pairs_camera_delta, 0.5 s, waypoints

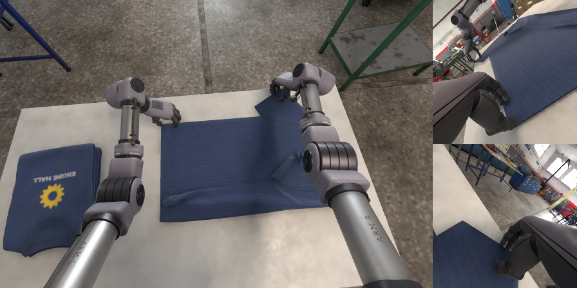R 263 -211 860, -1 34 94, -55 -79 27, 33, tips 16 23 124, 23 70 125, 5 71 125, -13 71 122, -33 72 110. L -194 -79 809, 1 36 93, -100 10 -2, 33, tips 15 -23 124, 23 -71 125, 5 -71 125, -13 -72 122, -33 -72 109. Base. Camera 741, 0 -36 -93

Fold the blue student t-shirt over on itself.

R: position x=+3 y=+7 z=+1 rotation rx=-0.3 ry=+0.0 rz=-0.1 grip=-33 thumb thumb_x=+4 thumb_y=+44 thumb_z=-18 index index_x=-3 index_y=-25 index_z=-8 middle middle_x=+0 middle_y=-14 middle_z=-5 ring ring_x=+0 ring_y=-8 ring_z=+0 little little_x=+2 little_y=-8 little_z=+0 | L: position x=+5 y=+2 z=+3 rotation rx=-0.1 ry=+0.3 rz=-0.1 grip=-33 thumb thumb_x=+4 thumb_y=-43 thumb_z=-18 index index_x=-2 index_y=+24 index_z=-7 middle middle_x=+0 middle_y=+14 middle_z=-4 ring ring_x=+0 ring_y=+8 ring_z=+0 little little_x=+2 little_y=+7 little_z=+0 | base forward=+0 left=+0 turn_left=+0.0
